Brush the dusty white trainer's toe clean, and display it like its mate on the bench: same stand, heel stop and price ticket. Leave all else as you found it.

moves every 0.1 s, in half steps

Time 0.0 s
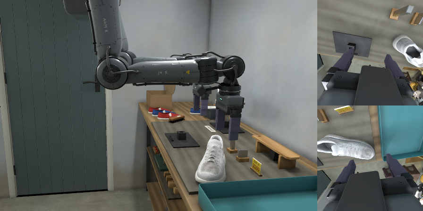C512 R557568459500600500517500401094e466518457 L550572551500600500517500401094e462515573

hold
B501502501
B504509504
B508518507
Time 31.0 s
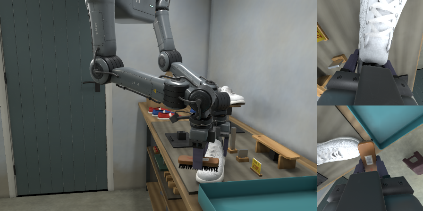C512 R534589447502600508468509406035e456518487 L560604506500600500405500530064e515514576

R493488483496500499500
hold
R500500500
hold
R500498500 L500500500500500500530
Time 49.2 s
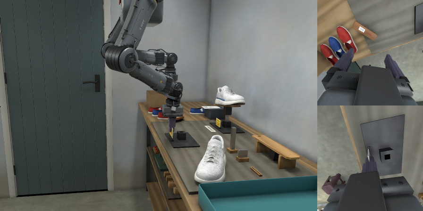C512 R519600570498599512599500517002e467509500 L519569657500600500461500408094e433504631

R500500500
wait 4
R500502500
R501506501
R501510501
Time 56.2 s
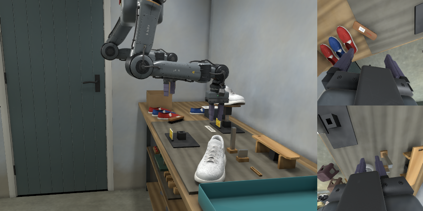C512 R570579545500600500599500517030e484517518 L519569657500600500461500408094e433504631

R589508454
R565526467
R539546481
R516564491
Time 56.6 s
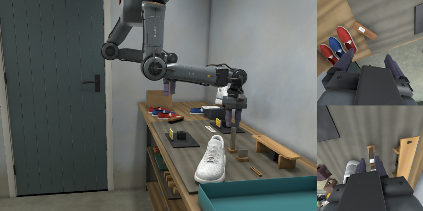C512 R585584537500600500598500517030e497519522 L519569657500600500461500408094e433504631

R504564498
R500540500
R500518500
hold
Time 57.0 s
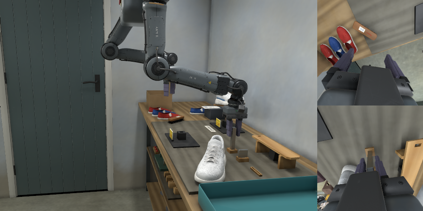C512 R586594537500600500599500517030e499519522 L519569657500600500461500408094e433504631

hold
R499500501
hold
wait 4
R500500497
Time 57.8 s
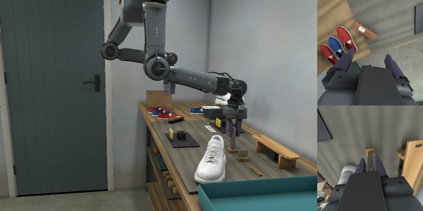C512 R586594537500600500599500517030e499519522 L519569657500600500461500408094e433504631

hold
hold
hold
R500500500500500500470
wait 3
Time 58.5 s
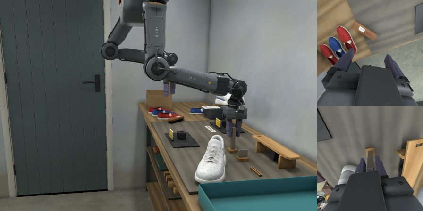C512 R586594536500600500598500517026e499519522 L519569657500600500461500408094e433504631

hold
hold
hold
hold
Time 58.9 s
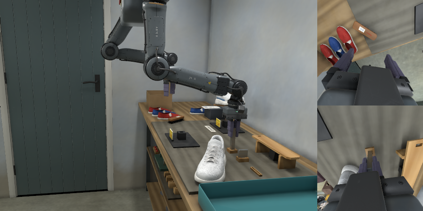C512 R586594536500600500598500517016e499519522 L519569657500600500461500408094e433504631

R500494500
R500480500
R493460505
R478436515
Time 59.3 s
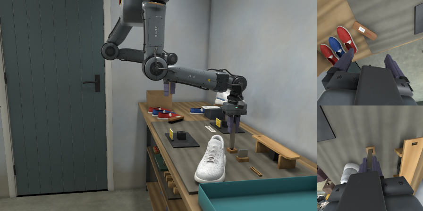C512 R584588537500600500599500517016e497519522 L519569657500600500460500408094e433504631

R458432529
R436452545
R418474556
R409486560
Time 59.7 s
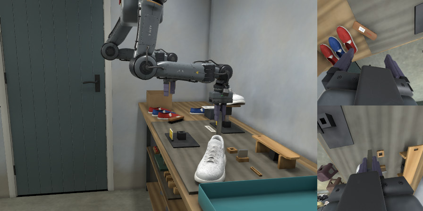C512 R569578548500600500599500517016e486518517 L519569657500600500461500408094e433504631

R407490562
R406490563
R407490565e490488443
R407492565
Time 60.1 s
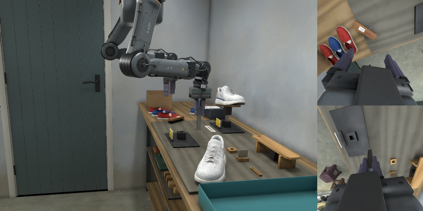C512 R548576562500600500598500517016e479515505 L519569657500600500461500408094e433504631

R411496560
R424506552
R446516540
R467522525
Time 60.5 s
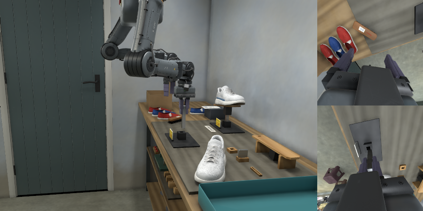C512 R532578572500600500598500517016e484513497 L519569657500600500461500408094e433504631

R485522511
R497514503
R501506501500502500500
R503502500
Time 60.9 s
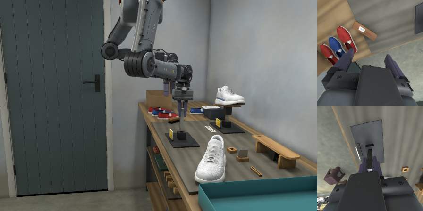C512 R531581573500600500599500516016e484514498 L519569657500600500461500408094e433504631

hold
hold
R500498500
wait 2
R500502500
R501506499
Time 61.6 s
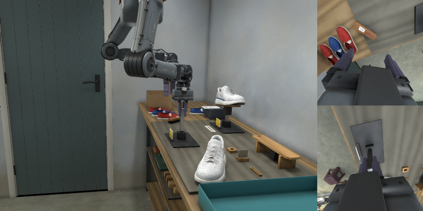C512 R531582573500600500599500516016e484514498 L519569657500600500461500408094e433504631

R501510499
R500514500
R500522500
R500528500
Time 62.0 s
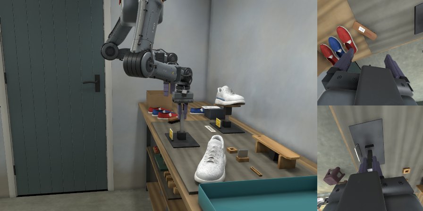C512 R532585573500600500599500516016e483514499 L519569657500600500461500408094e433504631

R500532500
R500530500
R500520500
R500512500
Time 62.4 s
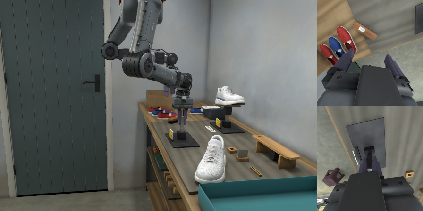C512 R532592573500600500599500516016e482514501 L519569657500600500461500408094e433504631

hold
hold
hold
R500502500500500500540
R500500500500500500540
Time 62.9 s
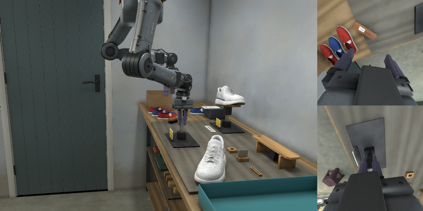C512 R532592573500600500599500516016e482514501 L519569657500600500461500408094e433504631

R500500500500500500540
R500496500500500500540
R500484500500500500540
R500470500500500500540
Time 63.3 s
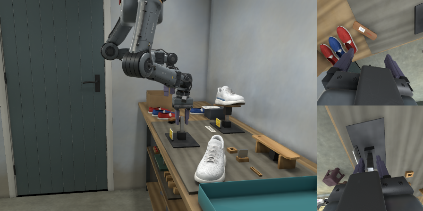C512 R531591573500600500599500516044e482514501 L519569657500600500461500408094e433504631

R504444498500500500530
R509424492
R527432481501500501500
R548454470503500500500
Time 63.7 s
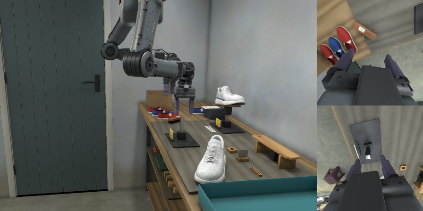C512 R535577571500600501599500516067e482513498 L519569657500600500461500408094e433504631

R570478455504500501500
R587492441504498501500
R591500437504500501500
R594502434503500500500
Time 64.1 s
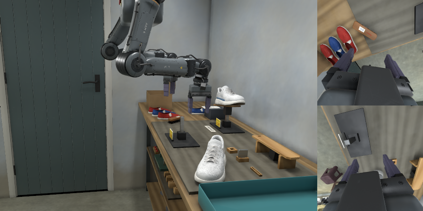C512 R552574559499600504599501517074e475515511 L519569657500600500461500408094e433504631

R597500434504500498500
R598500435504500498500
R597500436504500501500
R598500435504500501500
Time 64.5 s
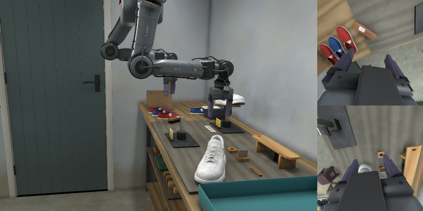C512 R571574546498600508599500517074e485517527 L519569657500600500461500408094e433504631

R597500436503500500500
R597500436503500500500
R597498436504500498500
R595498435504500498500
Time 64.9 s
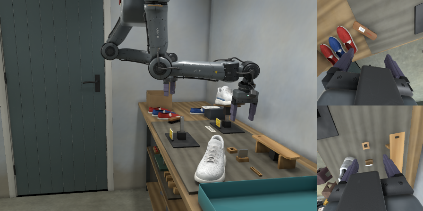C512 R595574530498599512599500517074e506518532 L519569657500600500461500408094e433504631

R594500434504500501500
R595498435504500501500
R591500440503500500500
R582506444503500500500
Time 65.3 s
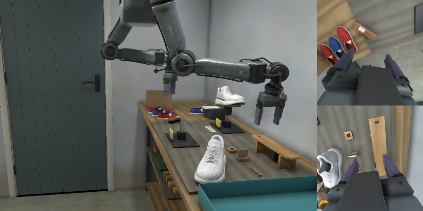C512 R616574516497599516598501517074e529513527 L519569657500600500461500408094e433504631

R563512460
R542516474501500499500
R519516488
R505510497
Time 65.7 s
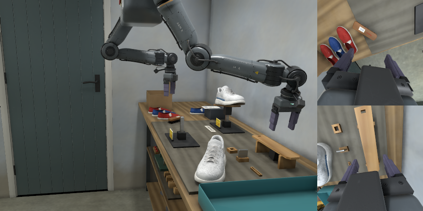C512 R626577509497598517598500518074e541507521 L519569657500600500461500408094e433504631

hold
R500502500
hold
hold
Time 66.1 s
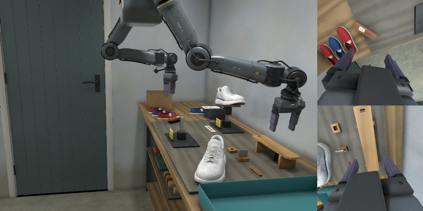C512 R626578509497598517598500517074e541507521 L519569657500600500461500408094e433504631

R500516503
R497538506
R496564510e513492501
R497582516
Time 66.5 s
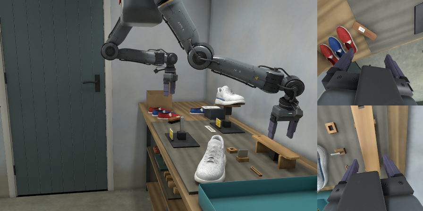C512 R626589511497598517598500517074e543506521 L519569657500600500461500408094e433504631

R498582517
R498570511
R500546506
R500522506
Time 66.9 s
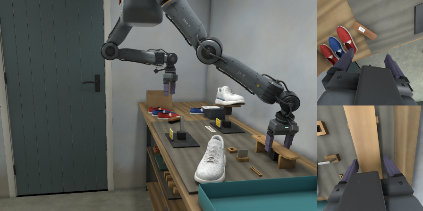C512 R625602514497598517598500518074e551501518 L519569657500600500461500408094e433504631

R499508501
R497504500500502500500
R500500500
hold
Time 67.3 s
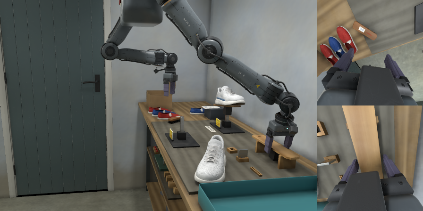C512 R625602514497598517599500517074e551500518 L519569657500600500461500408094e433504631

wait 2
R500500500500500500460
R500500500500500500460
R500500500500500500460
hold
R500500500500500500460
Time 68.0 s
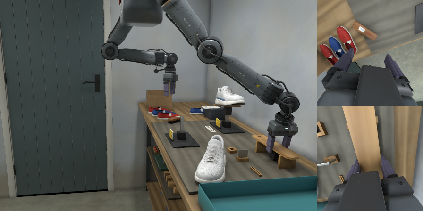C512 R625602514497598517599500517058e551500518 L519569657500600500461500408094e433504631

R500500500500500500490
R500498500500500500490
R499484501500500500490
R495464503
R482446511
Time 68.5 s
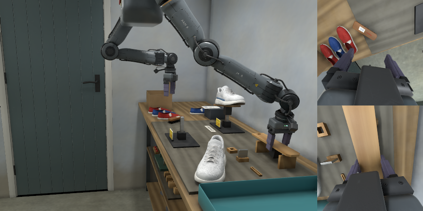C512 R625598514497599517599500517057e547504520 L519569657500600500461500408094e433504631

R469436520499500499500
R448440534497500500500
R423454550497500500500
R406466561496498499500
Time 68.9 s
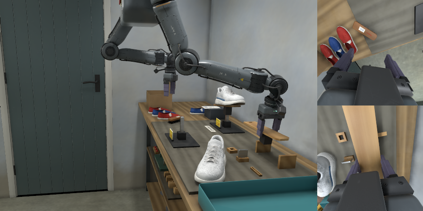C512 R613586521498599515599499516057e527514528 L519569657500600500461500408094e433504631

R399474565494500500500
R399474565496500502500
R402474565497500500500
R400476564496500499500
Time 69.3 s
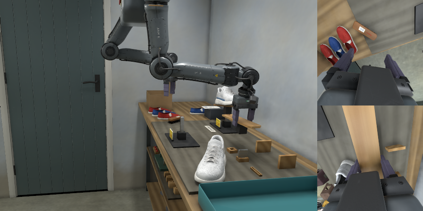C512 R591580535499599511599499517057e501518531 L519569657500600500461500408094e433504631

R400476564494500500500
R402474562496500502500
R403474564497500500500e429490445
R402476562496500499500e445488427
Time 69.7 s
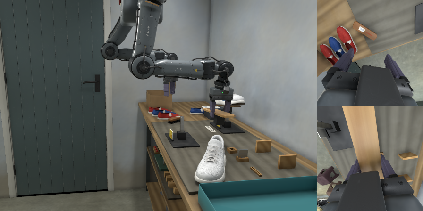C512 R569574550499600507599499516057e482517522 L519569657500600500461500408094e433504631

R400476564494498500500
R402474562494498500500
R403474564
R407480559497500500500
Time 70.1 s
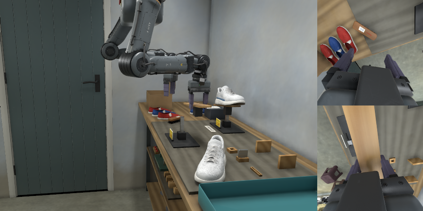C512 R546568564500600503599499517057e479514502 L519569657500600500461500408094e433504631

R418492553496500502500
R441506536497500500500
R466518523497500500500
R485522511
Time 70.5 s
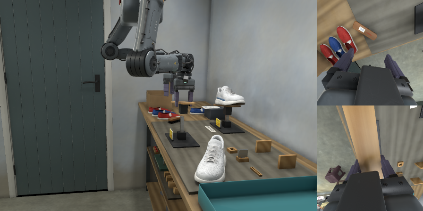C512 R532569572500600500599500517057e486513495 L519569657500600500461500408094e433504631

R499514504
R501506501
hold
hold
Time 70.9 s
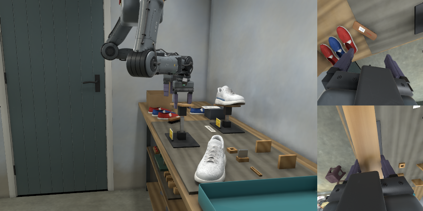C512 R531571573500600500599500517057e486513495 L519569657500600500461500408094e433504631

hold
R501500499
R501504499
R500506500
R500508500
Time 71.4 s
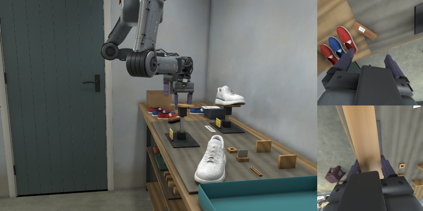C512 R531572573500600500599500517057e486513495 L519569657500600500461500408094e433504631

R500510500
R500510500
R500510500
R500510500
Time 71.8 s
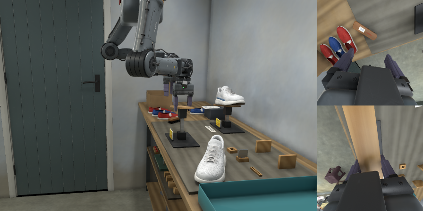C512 R532575573500600500599500517057e485513496 L519569657500600500461500408094e433504631

R500510500
R500510500
R500508500
R500508500
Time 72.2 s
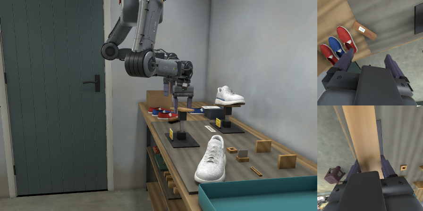C512 R532577573500600500599500517057e485513497 L519569657500600500461500408094e433504631

R500510500
R500510500
R500510500
R500510500
